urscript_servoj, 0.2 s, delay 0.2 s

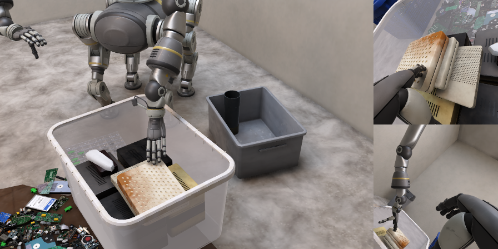R joints 63 66 -73 94 13 48 18, 518 -190 519, 28 67 -69, 23 65 72, 81, tips 12 -11 103, 18 89 104, 3 90 105, -11 90 102, -23 85 87. L joints 68 23 -43 41 17 -25 43, 643 293 255, -22 -5 -97, -94 -24 23, 81, tips 12 10 103, 22 -120 81, 4 -126 89, -15 -122 81, -32 -104 71. Torso joints 12. Camera 1717 772 1151, -78 -26 -57, -29 96 -3
servoj([1.1046, 1.1546, -1.2788, 1.6446, 0.2242, 0.8376, 0.3131]) # right
rq_move(0) # right
set_thumb([0.012, -0.011, 0.103]) # right
set_index([0.018, 0.089, 0.104]) # right
set_middle([0.003, 0.090, 0.105]) # right
set_ring([-0.011, 0.090, 0.102]) # right
set_little([-0.023, 0.085, 0.087]) # right
servoj([1.1880, 0.4028, -0.7575, 0.7206, 0.3027, -0.4419, 0.7534]) # left
rq_move(0) # left
set_thumb([0.012, 0.010, 0.103]) # left
set_index([0.022, -0.120, 0.081]) # left
set_middle([0.004, -0.126, 0.089]) # left
set_ring([-0.015, -0.122, 0.081]) # left
set_little([-0.032, -0.104, 0.071]) # left
set_torso([0.012])

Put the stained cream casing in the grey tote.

servoj([1.1048, 1.1552, -1.2784, 1.6459, 0.2243, 0.8372, 0.3130]) # right
rq_move(1) # right
set_thumb([0.012, -0.012, 0.103]) # right
set_index([0.018, 0.088, 0.105]) # right
set_ring([-0.011, 0.089, 0.102]) # right
set_little([-0.023, 0.087, 0.086]) # right
servoj([1.1131, 0.4788, -0.7358, 0.8990, 0.2987, -0.5310, 0.7819]) # left
set_thumb([0.013, 0.011, 0.103]) # left
set_index([0.023, -0.120, 0.081]) # left
set_middle([0.004, -0.116, 0.097]) # left
set_little([-0.033, -0.105, 0.070]) # left
